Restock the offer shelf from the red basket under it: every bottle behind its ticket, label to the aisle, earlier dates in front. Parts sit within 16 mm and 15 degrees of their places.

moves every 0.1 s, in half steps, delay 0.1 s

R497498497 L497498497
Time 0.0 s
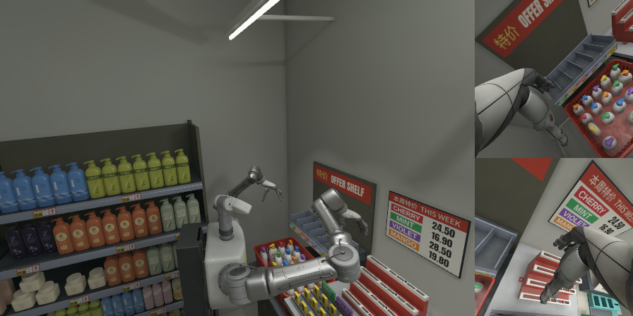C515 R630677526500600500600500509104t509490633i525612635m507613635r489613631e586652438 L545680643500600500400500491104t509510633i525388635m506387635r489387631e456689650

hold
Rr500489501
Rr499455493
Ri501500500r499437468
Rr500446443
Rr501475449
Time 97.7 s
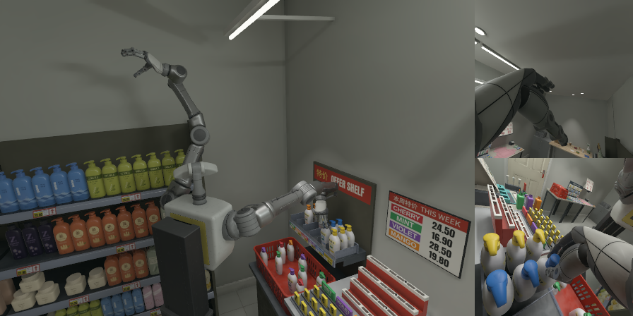C515 R619701585513598482451491413017t516534634i526568636m506567635r489547560e577631551 L371454564402517487505577564104t509510633i525388635m506387635r489387631e443551577

Rt501521493
R495498497t501521493m501491496
Rt501521493
R495500497t501516495i498491497m500493497
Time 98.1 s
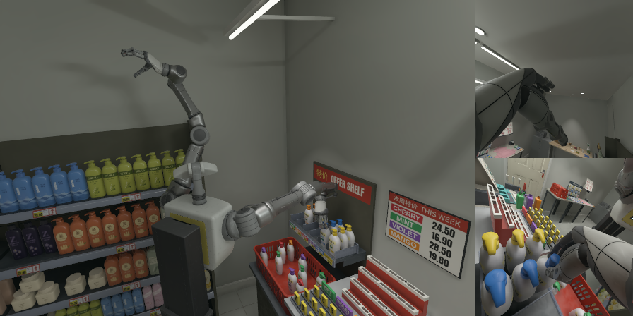C515 R618701586513598482451491413018t516534634i526568636m507568635r489547560e577632551 L371454564402517487505577564104t509510633i525388635m506387635r489387631e443551577

Rt500505499i499497499m499497499
R495498497t500499500i500501500m499500500
hold
Rt500499500i500501500m500501500
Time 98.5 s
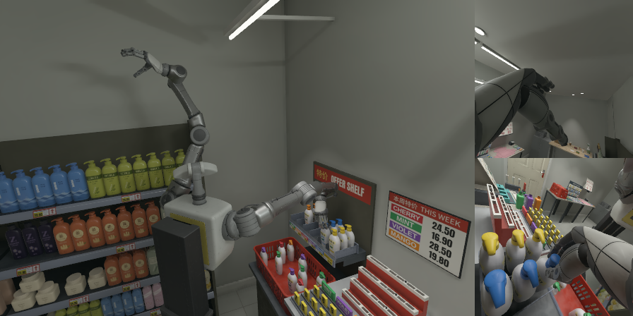C515 R618701585513598482451491413021t515532635i526570636m506568636r489547560e577632551 L371454564402517487505577564104t509510633i525388635m506387635r489387631e443551577

Ri500501500m500501500
R495496497t500498500i500503500m500503500
Rt499493500i499506500m500506500r500499503
R496490499t499492499i499507499m500507499r500499506
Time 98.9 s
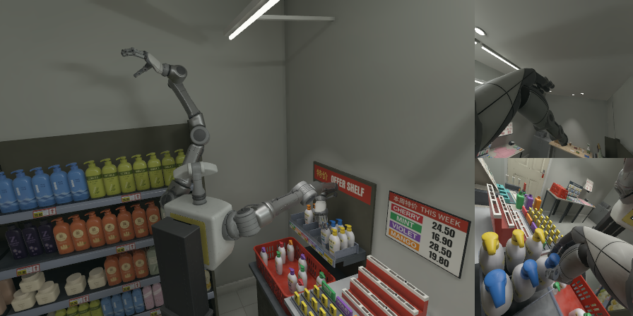C515 R618701585513598482451491413027t515529635i526573636m506572636r489546561e577631551 L371454564402517487505577564104t509510633i525388635m506387635r489387631e443551577

R498474501t499495500i499504500m500505500r500499506
R499454502t500499500i500501500r500499506
R495442505499498498500i500499500r500498505e485472514
R490444509499496498500r500498504e478464525
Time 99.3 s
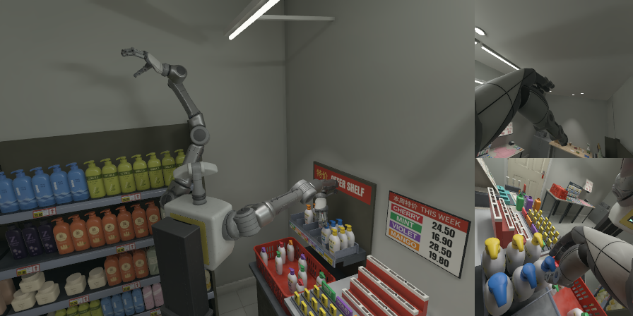C515 R619694586513598482451491413036t514525634i526577636m506577635r489544569e576627552 L371454564402517487505577564104t509510633i525388635m506387635r489387631e443551577

R477466521498484499500e474474526
R461498532498472499500e478488525
R442534547495458497500e474504532
R431560558494446493500e469516538
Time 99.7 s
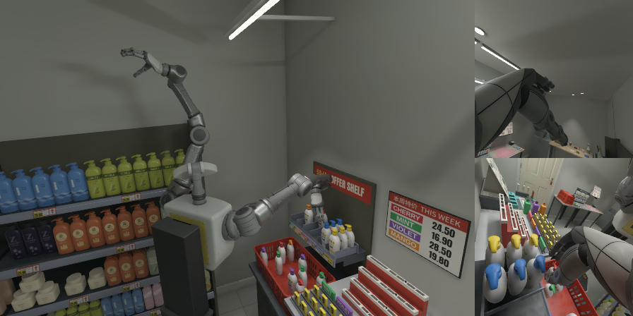C515 R612693593518597483468490406035t514525634i525576635m506577635r489543571e572622556 L371454564402517487505577564104t509510633i525388635m506387635r489387631e443551577

R424574564494438493500e462522544
R426580564496436493500e459528547
R428584563496436493500
R430588563498436492500e451542549
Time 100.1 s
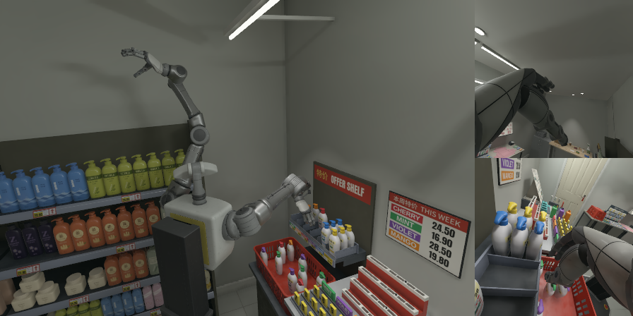C515 R598710607529595490512486402035t514525634i525576635m506577635r489543571e564626565 L371454564402517487505577564104t509510633i525388635m506387635r489387631e443551577

R433590564500434492500e452546544
R438590563500434492500e457556539
R441592564502436491500e456560535
R445594565502436493500
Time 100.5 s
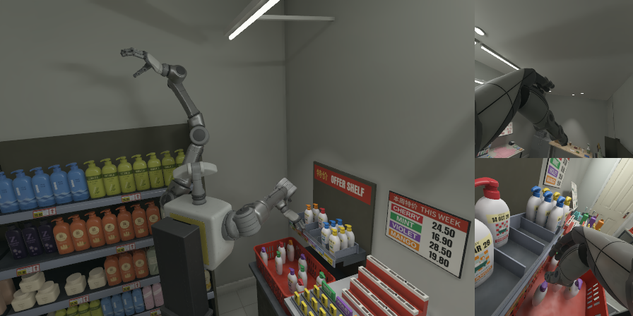C515 R586729622536593504555483418035t514525634i525576635m506577635r489543571e554636573 L371454564402518487505577564104t509510633i525388635m506387635r489387631e443551577

R452594565502434493500
R460592565505436495500e464572518
R470586562505442496500
R482578555506450498500
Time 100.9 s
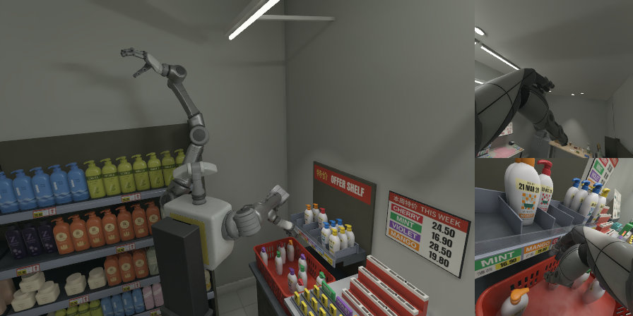C515 R577749637533592521584481450035t514525634i525576635m506577635r489543571e546649578 L370454564403518487505577564104t509510633i525388635m506387635r489387631e443551577

R491560544506460498500
R498544532504472499500
R501526518504484499500e500538492
R503514510502490499500
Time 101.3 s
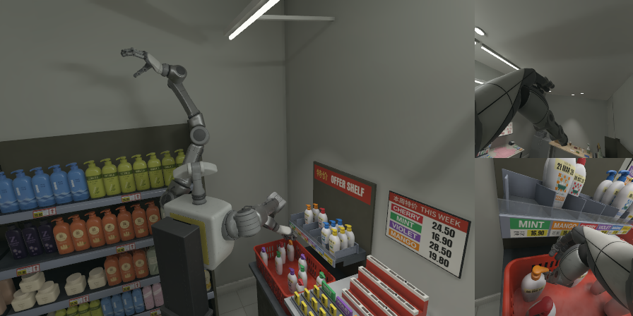C515 R575760645528591530593482470035t514525634i525576635m506577635r489543571e543658578 L371454564402518487505577564104t509510633i525388635m506387635r489387631e443551577

R504506501
R504500499
hold
hold
hold
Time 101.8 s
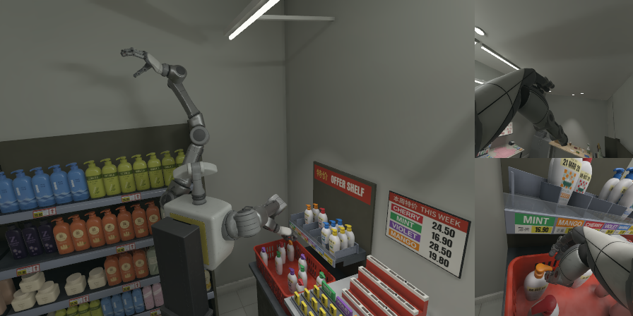C515 R575761646527591530594482471035t514525634i525576635m506577635r489543571e543659577 L371454564402518487505577564104t509510633i525388635m506387635r489387631e443551577

hold
R501496498
hold
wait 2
R500512506502494499500e498526494
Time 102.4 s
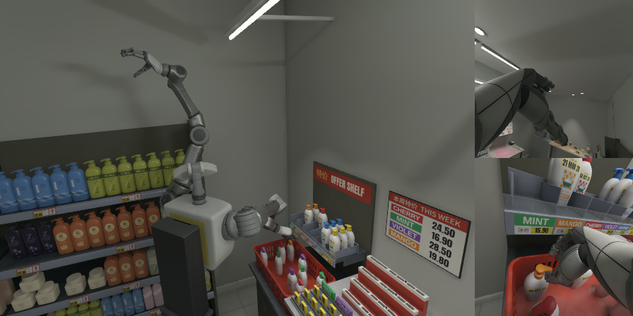C515 R576760646527591530594482471035t514525634i525576635m506577635r489543571e543659577 L371454564402518487505577564104t509510633i525388635m506387635r489387631e443551577

R502528516502488499500e495544489
R505540517501488502500
R504540515501490502500t500503500i500498500m501498500
R503534510t501506500i500495500m501495500
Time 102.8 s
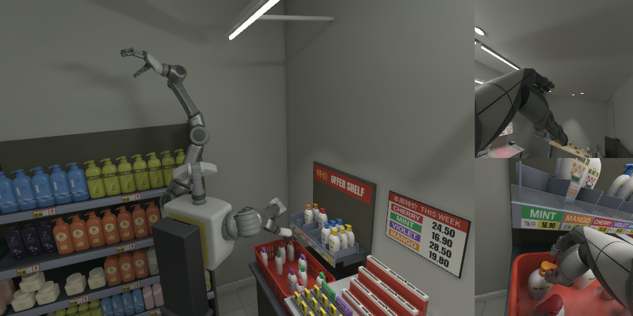C515 R576767649524591532596483478035t514525634i525576635m506577635r489543571e541668576 L371454564402518487505577564104t509510633i525388635m506387635r489387631e443551577

R502526506t501509500i500492500m500491500
R501516502t501505500i500490500
R502510499t501505500i500495500m500494500
Rt500504499i500499499m500498499
